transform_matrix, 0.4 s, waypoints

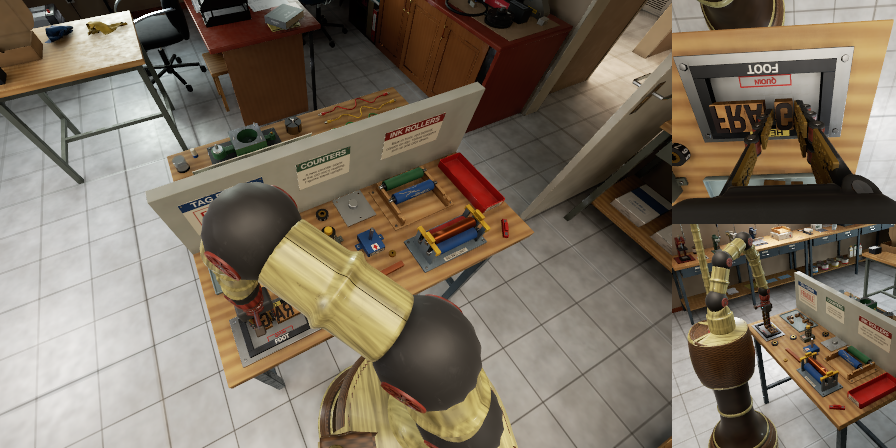R 316 387 40, -1 0 -100, -36 93 0, 34. Base. Camera 45 192 1000, 53 -5 -85, -9 -100 0
matrix: -0.934 -0.357 -0.008 0.316 -0.357 0.934 -0.003 0.387 0.008 0.000 -1.000 0.040; gripper: 0.034
base: 0.000 0.000 0.000

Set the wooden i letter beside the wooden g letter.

matrix: -0.928 -0.373 -0.008 0.319 -0.373 0.928 -0.004 0.388 0.009 -0.001 -1.000 0.053; gripper: 0.033
